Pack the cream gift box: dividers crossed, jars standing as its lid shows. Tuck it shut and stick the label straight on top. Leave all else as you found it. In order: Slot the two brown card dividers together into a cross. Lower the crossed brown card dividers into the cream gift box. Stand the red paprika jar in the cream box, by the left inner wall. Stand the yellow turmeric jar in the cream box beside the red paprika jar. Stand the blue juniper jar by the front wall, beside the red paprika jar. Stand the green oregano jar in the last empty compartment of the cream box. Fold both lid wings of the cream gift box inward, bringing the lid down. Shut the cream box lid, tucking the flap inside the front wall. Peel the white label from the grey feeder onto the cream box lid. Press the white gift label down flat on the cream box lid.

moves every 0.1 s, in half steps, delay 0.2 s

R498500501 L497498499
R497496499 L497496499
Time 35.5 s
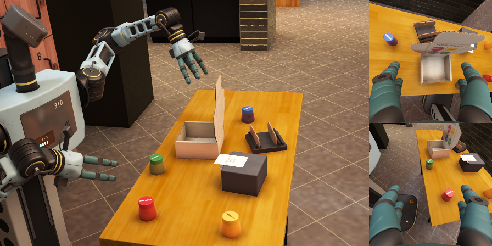C525 R424650506542558570589491455111t519434631i519566631m481566631r481434631e336653447 L498635626540587469477477406112t519566631i519434631m481434631r481566631e415615679

R497488499e500488500 L498488501e500488500
R497476499e498476501 L498476501e498476501
R498462501e498462501 L496462502e498462501
R496450502e500450500 L496450500e498450501
R498440501e502444499 L497438499e502444499
R497432499e505442497 L497432499e504442500
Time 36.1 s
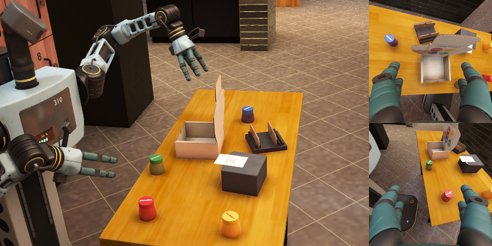C525 R424646506542558570589491455111t519434631i519566631m481566631r481434631e337647447 L498631626539586469476477406112t519566631i519434631m481434631r481566631e415610679

R497436499e504444498 L497436499e504446500
R497442499e502446499 L498442501e502448499
R498446501e502450499 L498444501e500450500
R498450501e500452500 L498448501e500450500
R498448501e500450500 L497446499e500450500
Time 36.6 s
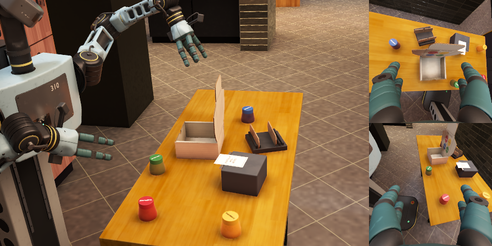C525 R424632506542559570589491455111t519434631i519566631m481566631r481434631e337635447 L498618626539587469476477406112t519566631i519434631m481434631r481566631e415598679

R497450499e498450501 L497450499e498450501
R496448500e498448501 L496448500e498448501
R496448500e498448501 L496446502e498446501
R496444502e500446500 L496442502e500446500
R498444501e500446500 L498444501e500446500
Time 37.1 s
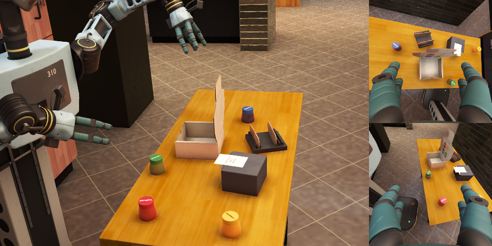C525 R424621506541558570589491455111t519434631i519566631m481566631r481434631e337624447 L498607626539587469477477406112t519566631i519434631m481434631r481566631e415587679

R498446501e500446500 L497446499e500446500
R497448499e498446501 L497448499e500446500
R497446499e498446501 L497446499e498446501
R497444499e498444501 L497444499e498444501
R498450501e496444500 L496450502e496442500
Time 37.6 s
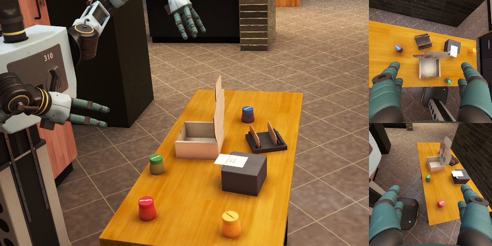C525 R424610506541558570589491455111t519434631i519566631m481566631r481434631e337613447 L498595626539587469477477406112t519566631i519434631m481434631r481566631e415575679

R498460501e494450501 L498460501e496450500
R497474499e496466500 L497472499e496466502
hold
hold
hold
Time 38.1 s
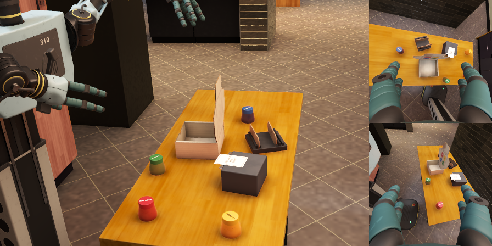C525 R424601506542558570589491455111t519434631i519566631m481566631r481434631e336604447 L498586626539587469476477406112t519566631i519434631m481434631r481566631e415566679

hold
R496498502 L496498502 B501503501
B505511505
B509521509
B513530513
B516539517
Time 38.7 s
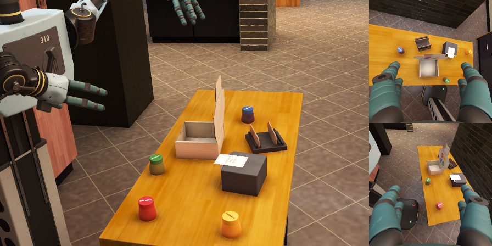C525 R426601508541558570589490456111t519434631i519566631m481566631r481434631e342604450 L498585628540586470477477405112t519566631i519434631m481434631r481566631e417566683

B519547521
B521553523
R499498503 B523557524
B524559526
B525561527
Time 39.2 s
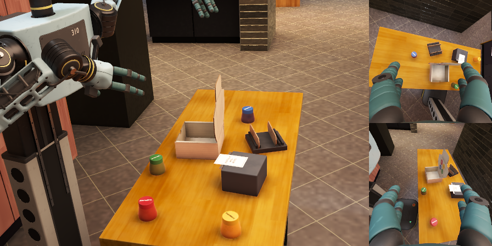C525 R452601530536558573592491462111t519434631i519566631m481566631r481434631e374604466 L516586655542587473484477404112t519566631i519434631m481434631r481566631e430566705

B525561527
B524559525
B522555524
B520549522
B517543519
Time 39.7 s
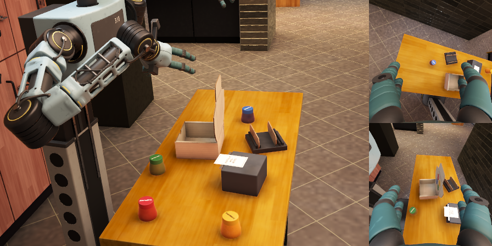C525 R487601565527559576596491473111t519434631i519566631m481566631r481434631e411604490 L536586696544587477495477403112t519566631i519434631m481434631r481566631e444566733

B514535515
B511526511
B508517508
hold
hold
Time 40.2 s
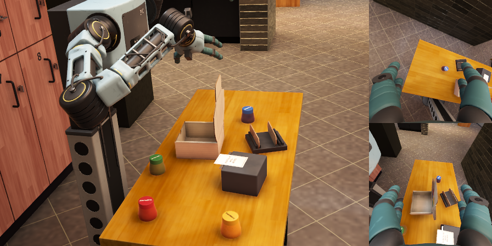C525 R501601583523559577597491478111t519434631i519566631m481566631r481434631e430603504 L544586716546587479500477403112t519566631i519434631m481434631r481566631e450566748

hold
hold
hold
hold
hold
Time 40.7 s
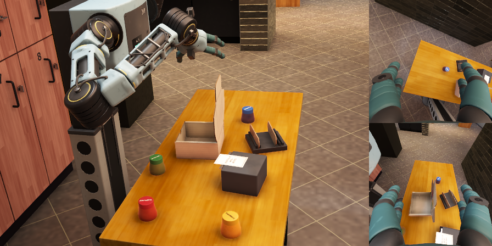C525 R501601582523558578597491478111t519434631i519566631m481566631r481434631e431604504 L543586716546587480500477403112t519566631i519434631m481434631r481566631e450566748

hold
hold
R510508502496498500500t500504500i500496500m500496500r500504500 L500484479488498502500t500495500i500505500m500505500r500495500
R526518507491496500500t500512500i500488500m500488500r500512500 L509470461475496504500t500488500i500512500m500512500r500488500
R549530512486494503500 L521450437457494509500t500488500i500512500m500512500r500488500
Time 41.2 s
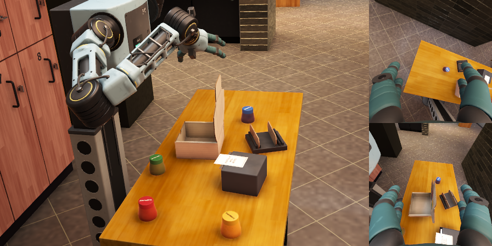C525 R501601583523559578597491478111t519434631i519566631m481566631r481434631e432604504 L544586717546587479500477403112t519566631i519434631m481434631r481566631e451566749

R566540518480492504500t500511500i500489500m500489500r500511500 L530436419443492512500t500489500i500511500m500511500r500489500
R577548523475490504500t500511499i500490499m500490499r500510499 L531426405432490513500t500489500i500511500m500511500r500489500
R583554524471490504500t500511500i500489500m500489500r500511500 L530422398427486511500t500489500i500511500m500511500r500489500
R581560525470490502500t500511500i500489500m500489500r500511500 L525418397420484515500t500489500i500511500m500511500r500489500
R577564525470490502500t500512500i500488500m500488500r500512500 L520416397413482519500t500489500i500511500m500511500r500489500
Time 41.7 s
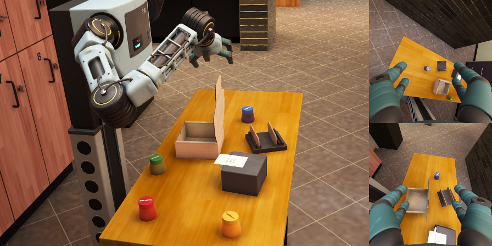C525 R516610587516570569599491486079t519453631i519549631m481549631r481451631e451608511 L550572698541575449510440421079t519547631i519452631m481452631r481548631e464569749

R569570525469492501500t500512500i500489500m500489500r500511500 L515418400406480522500t500489500i500511500m500511500r500489500
R565576525469492501500t500512500i500489500m500489500r500511500 L511420404401478527500t500488500i500511500m500511500r500489500
R556584525469492501500t500512500i500488500m500488500r500512500 L505426411400478532500t500488500i500512500m500512500r500488500
R547590525470492502500t500512500i500488500m500488500r500512500 L502434418399480540500t500488500i500512500m500512500r500488500
R538594525470492502500t500508500i500488500m500488500r500512500 L504446426400478546500i500512500m500512500r500488500
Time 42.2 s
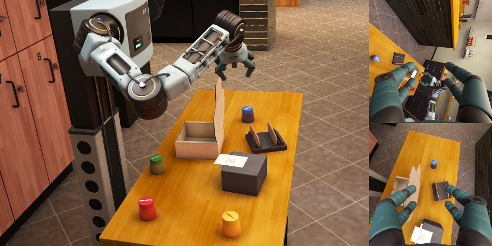C525 R530624592510583555600492495049t519469631i519535631m481535631r481465631e468608522 L553556678542541419530409470050t519531631i519465631m481465631r481535631e469572749

R534596525470492502500t500505500i500494500m500494500r500507500 L508460433401478552500t500494500i500506500m500506500r500494500
R527598526470492502500t500503500i500494500m500494500r500506500 L519482441403476560500t500496500i500506500m500506500r500494500
R523600526471492504500t500504499i500495499m500495499r500505499 L531504448406476570500t500496499i500505499m500505499r500495499
R521600527472492503500t500510497i500484495m500484495r500515495 L545530456411476580500t500490496i500515495m500515495r500485495
R520600526472492503500t500504499i500494498m500494498r500506498 L558552465416476589500t500499500i500502500m500502500r500498500
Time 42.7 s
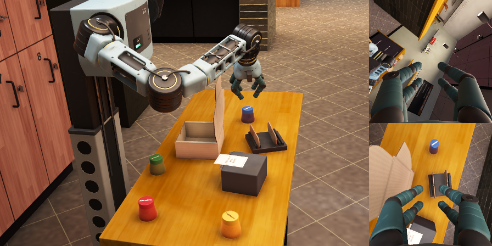C525 R539647598503594533600495504025t519480631i519521631m481521631r481479631e477610534 L557546662552491415564437545025t519519631i519479631m481479631r481522631e468573750

R519596524474492502500t500498501i500501501m500501501r500499501 L569574473423476595500t500502501
R515588519478494500500i500506502m500506502 L576588481429478598500
R510574515484496499500r500495502 L573600484433482601500
R505562509489498501500 L565608486437484603500i500499500m500499500r500501500
R500546504 L546610480441486608500
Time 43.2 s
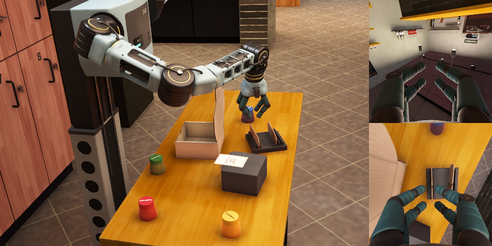C525 R543666602499599517600499509020t519482631i519518631m481518631r481482631e482612547 L571559657570488430571513569021t519518631i519482631m481482631r481519631e479576748

R496530502 L524610472444488608500
R497516499 L493606461445492610500
L469602453446496607500
L444596446449500606500
L426590441451502600500
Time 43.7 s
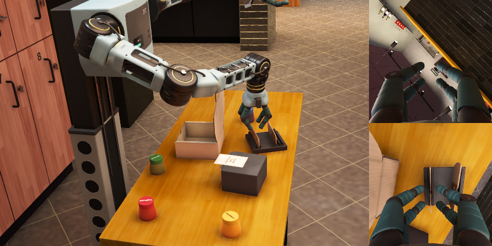C525 R544674603498599514600500510022t519481631i519519631m481519631r481481631e483614550 L579582652574519436524582551022t519519631i519481631m481481631r481519631e488586744

L411580438454504594500
L400574439457506586500
L395568442457508581500
L393568446456510580500
L389568452455516582500
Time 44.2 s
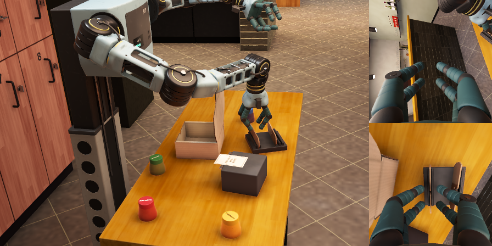C525 R544674603498599514600500510022t519481631i519519631m481519631r481481631e482614550 L559603638548540422455587517022t519519631i519481631m481481631r481519631e489588743

L388570459453520583500
L394566474453524583500e484526504
L400564489452530581500e480550501
L409554512452538577500e469586496
Re504494498 L418544534452542572500e452616487
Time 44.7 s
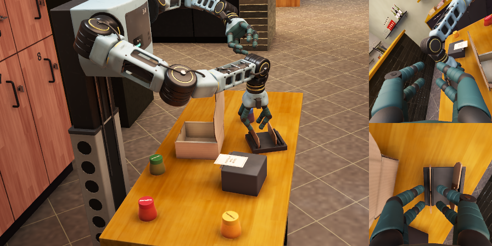C525 R544674603498599514600500510022t519481631i519519631m481519631r481481631e482614550 L538617630516532407415552504022t519519631i519481631m481481631r481519631e486591745

L432534547456542563500e448622478
L443530550465538554500e451608471
L455524539477530542500e464586469
L468518526485522528500e474564473
L480512513492514515500e485540481
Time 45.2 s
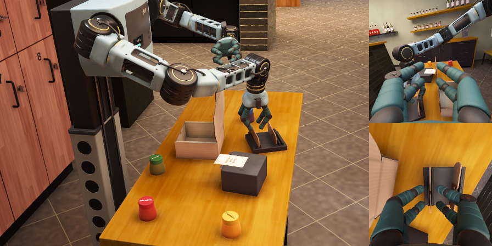C525 R544674603499599514600500510022t519481631i519519631m481519631r481481631e483613550 L522625638479500402403509521022t519519631i519481631m481481631r481519631e476613741

hold
hold
hold
hold
L497500499
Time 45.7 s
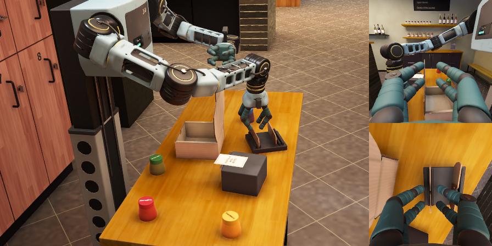C525 R544674603498599514600500510022t519481631i519519631m481519631r481481631e483613550 L519626640472493404404500529022t519519631i519481631m481481631r481519631e474618738

hold
R495498498 L496500497
L495500498
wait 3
R497512499t500502500i500498500m500498500r500502500
R498526501t500505498i500493498m500493498r500508497
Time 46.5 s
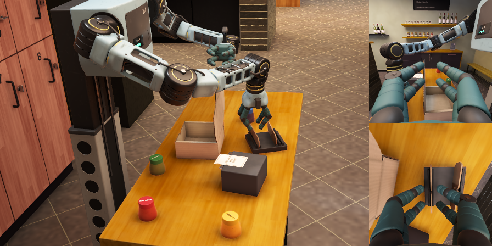C525 R544674603498599514600500510022t519481631i519519631m481519631r481481631e483613550 L518627640472493404404500528022t519519631i519481631m481481631r481519631e474618739

R498536501t500502500i500498500m500498500r500502500
R497536499t500507498i500491497m500491497r500510497
R498532496t500499501i500502501m500502501r500498501
R497524499i500502501m500502501
R497514499
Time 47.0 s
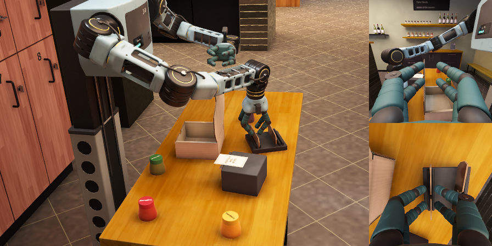C525 R544681603498599514600500510010t519487630i519513629m481513629r481488630e482615552 L518627640472493404404500528022t519519631i519481631m481481631r481519631e474618739

hold
hold
hold
R497500499t500505500i500496500m500496500r500504500 L486508491e492516493
L474522484e479528486
Rt500505500i500495500m500495500r500504500 L457538473e471534484
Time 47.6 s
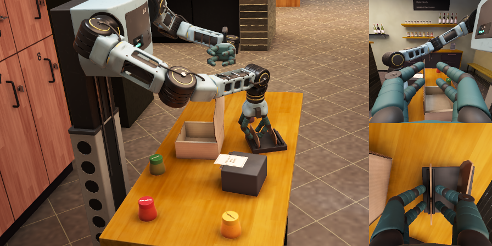C525 R544683603498599514600500510016t519484631i519516631m481516631r481484631e482616553 L518627640472493404404501529022t519519631i519481631m481481631r481519631e473618738

R497500499t500505500i500495500m500495500r500504500 L444550466
Rt500505500i500496500m500496500r500504500 L434560460
Rt500505500i500495500m500495500r500504500 L429564458
Rt500505500i500495500m500495500r500504500 L431564459
Rt500501500i500498500m500498500r500504500 L438560460
